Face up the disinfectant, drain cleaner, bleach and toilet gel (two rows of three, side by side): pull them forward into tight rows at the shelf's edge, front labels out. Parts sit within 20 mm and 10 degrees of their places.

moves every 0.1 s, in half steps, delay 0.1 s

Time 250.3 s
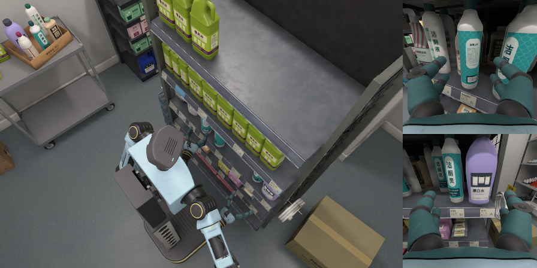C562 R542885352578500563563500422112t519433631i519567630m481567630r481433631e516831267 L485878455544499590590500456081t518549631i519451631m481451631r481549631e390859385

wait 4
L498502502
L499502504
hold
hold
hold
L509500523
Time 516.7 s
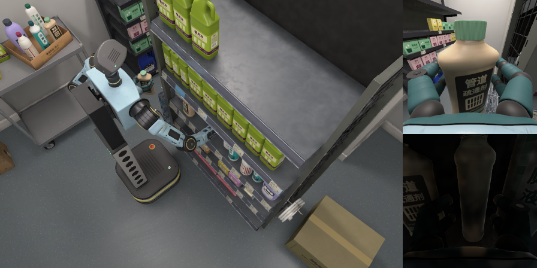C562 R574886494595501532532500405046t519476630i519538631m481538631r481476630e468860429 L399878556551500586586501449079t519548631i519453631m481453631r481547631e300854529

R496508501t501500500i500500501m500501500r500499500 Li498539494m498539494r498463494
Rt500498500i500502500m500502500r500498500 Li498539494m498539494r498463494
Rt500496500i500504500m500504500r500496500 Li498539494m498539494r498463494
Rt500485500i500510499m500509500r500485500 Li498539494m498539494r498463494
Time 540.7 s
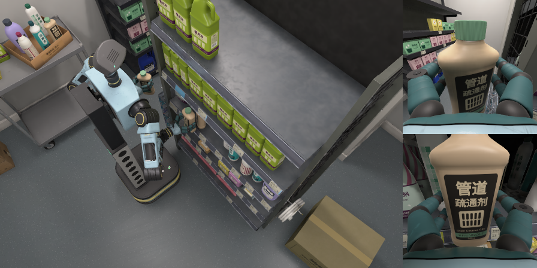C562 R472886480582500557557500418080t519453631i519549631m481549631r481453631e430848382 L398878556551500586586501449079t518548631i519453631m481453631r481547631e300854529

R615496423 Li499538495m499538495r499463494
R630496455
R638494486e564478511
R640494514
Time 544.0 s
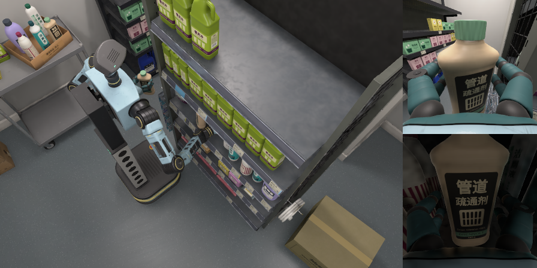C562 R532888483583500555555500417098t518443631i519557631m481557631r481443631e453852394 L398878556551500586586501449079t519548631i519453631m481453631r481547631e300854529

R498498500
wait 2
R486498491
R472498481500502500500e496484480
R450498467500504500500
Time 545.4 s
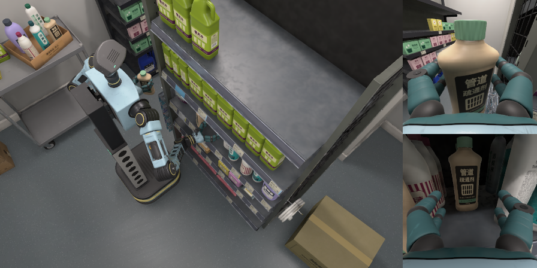C562 R505888465589501546546500411098t518443631i519557631m481557631r481443631e444840381 L398878556551500586586501449079t519548631i519453631m481453631r481547631e300854529

R371500500500522498500
R377498536500524498500
R385498565502524500500t500499500i500501500r500499500
R397498585502524500500
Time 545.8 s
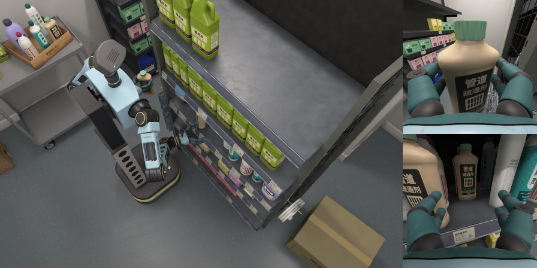C562 R485888462594500535535500406098t518443631i519557631m481558631r481443631e430844380 L398878556551500586586501449079t519548631i519453631m481453631r481547631e300854529

R405498595502522500500
R417496595500518500500
R430496586500514500500
R445498571500512500500e454544573
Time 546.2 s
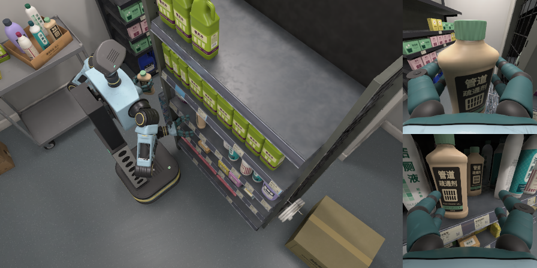C562 R469888475598500522522500402100t518442631i519558631m481558631r481442631e413858393 L398878556551500586586501449079t519548631i519453631m481453631r481547631e300854529

R460498555
R476498533500504500500
R487500517
hold
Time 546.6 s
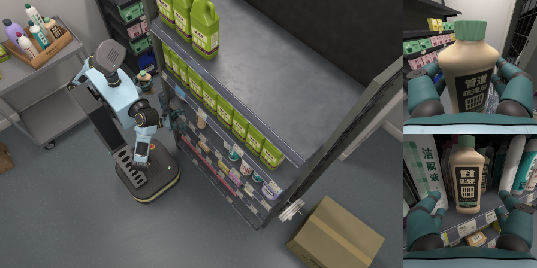C562 R462887485599500516516500401100t518442631i519558631m481558631r481442631e407864403 L398878556551500586586501449079t519548631i519453631m481453631r481547631e300854529

R498500502
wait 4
R502502498
hold
hold
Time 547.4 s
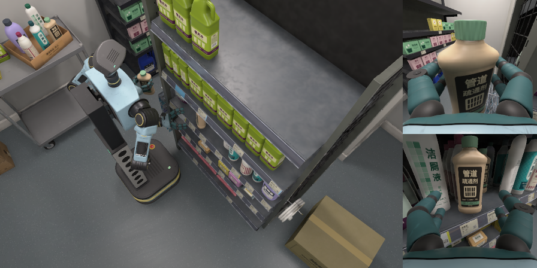C562 R461887486599500516516500401100t518442631i519558631m481558631r481442631e406864404 L398878556551500586586501449079t519548631i519453631m481453631r481547631e300854529

hold
R525500503
R551500508
R582500514
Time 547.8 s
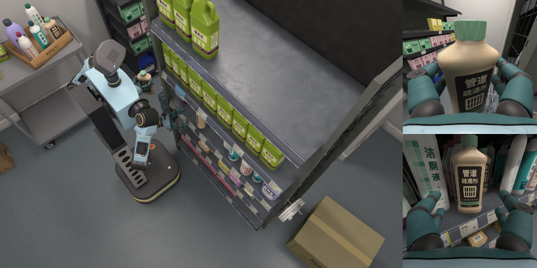C562 R463888486599500516516500401100t518442631i519558631m481558631r481442631e407864404 L398878556551500586586501449079t519548631i519453631m481453631r481547631e300854529

R599500516
R601500516502500500500
R593498514
R576498511
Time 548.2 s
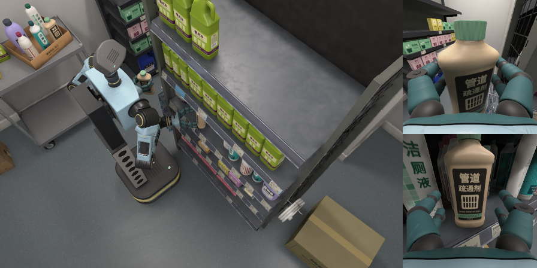C562 R478888488599499516516500401100t518442631i519558631m481558631r481442631e412867406 L398878556551500586586501449079t519548631i519453631m481453631r481547631e300854529

R559498508
R536500505
hold
hold
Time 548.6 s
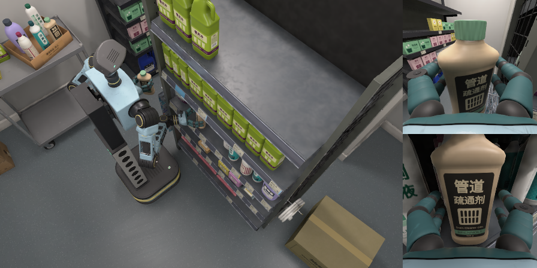C562 R487888490599499516516500401100t518442631i519558631m481558631r481442631e416869409 L398878556551500586586501449079t519548631i519453631m481453631r481547631e300854529

Rt500506500i500494500m500495500r500506500
Rt500512500i500488500m500489500r500512500
Rt500512500i500488500m500489500
Rt500508500i500489500m500489500r500511500
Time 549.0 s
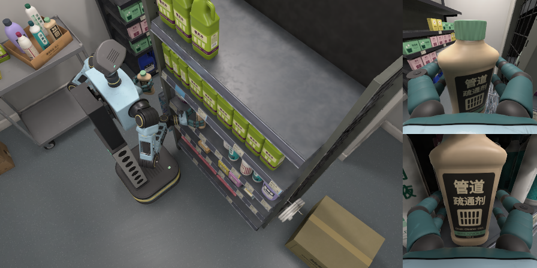C562 R487888490599500516516500401086t518449631i519551631m481552631r481449631e416869409 L398878556551500586586501449079t519548631i519453631m481453631r481547631e300854529

Rt500502500i500499500m500499500r500501500
Rt500511501i500484501m500485501r500515501
Rt500521499i500468498m500470498r500530498
Rt500528498i500458495m500459495r500541495
R500498498i500459494r500540494
R500492498
R500486498i500459494
R500484498
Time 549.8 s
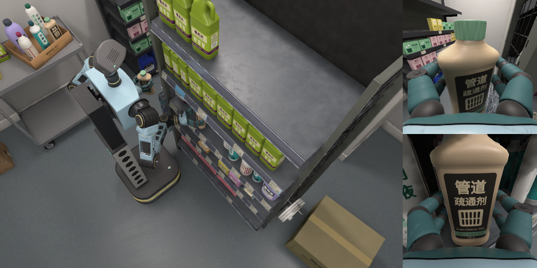C562 R487888490599500516516500401081t518452631i519549631m481549631r481452631e416869409 L398878556551500586586501449079t519548631i519453631m481453631r481547631e300854529

hold
hold
R500494500
hold
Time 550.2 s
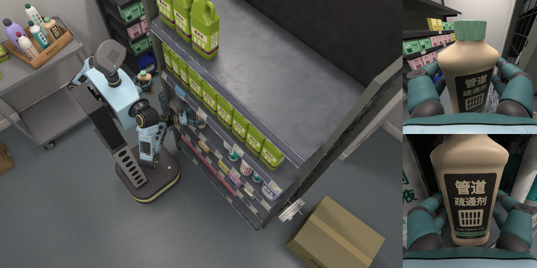C562 R487886490599500516516500401081t518452631i519549631m481549631r481452631e416869408 L398878556551500586586501449079t519548631i519453631m481453631r481547631e300854529

hold
R506496489500496500500
R516496476500490500500
R532498459500480500500e544466434
R548498447500472500500e562448414
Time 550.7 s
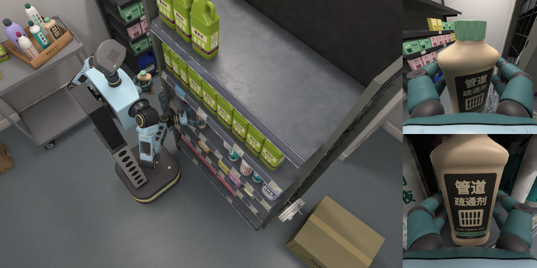C562 R488886489598500518518500402081t518452631i519549631m481549631r481452631e417868406 L398878556551500586586501449079t519548631i519453631m481453631r481547631e300854529

R569498437500464500500e584428403
R585496436500460500500e599412404
R596496441500458498500
R599494453500460500500
